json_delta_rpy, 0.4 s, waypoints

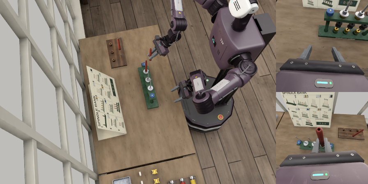R 519 -70 307, 70 11 -71, 17 -99 1, 14. L 400 140 95, 71 -1 -70, 0 -100 0, 69. Base. Camera 744 768 1744, -6 -39 -92, -98 21 -2

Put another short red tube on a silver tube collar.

{"right": {"position": {"x": 29.1, "y": 72.5, "z": -3.0}, "rotation": {"roll": 0.7, "pitch": -0.2, "yaw": 0.2}, "grip": 0.09}, "left": {"position": {"x": -0.1, "y": -0.3, "z": 0.1}}, "base": {"forward": 0.2, "left": 0.0, "turn_left": 0.0}}
